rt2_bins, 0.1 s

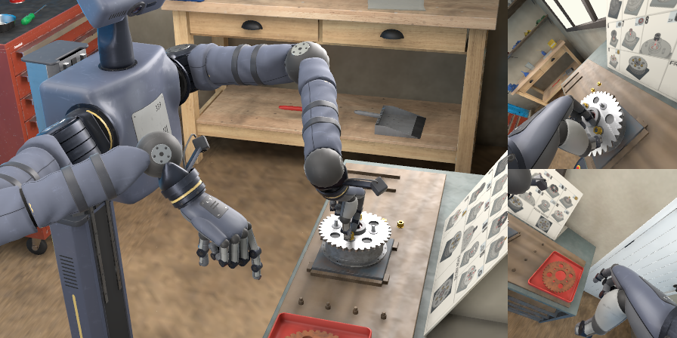R 459 -324 1102, 0 0 -100, 100 0 0, 56, tips 15 -1 125, 15 95 126, 6 44 74, -10 40 65, -22 39 59. L 551 39 973, 0 0 -100, -6 -100 0, 9, tips 15 -30 125, 16 -63 125, 6 -43 74, -10 -40 65, -21 -39 60. Base. Camera 939 -1207 1826, -38 79 -48, 91 42 -4

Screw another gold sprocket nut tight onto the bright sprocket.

0 128 128 128 128 128 128 106 128 128 128 128 128 128 128 128 128 128 128 128 128 128 128 128 128 127 128 128 128 250 128 127 128 128 128 128 128 128 128 128 128 128 128 128 128 128 128 128
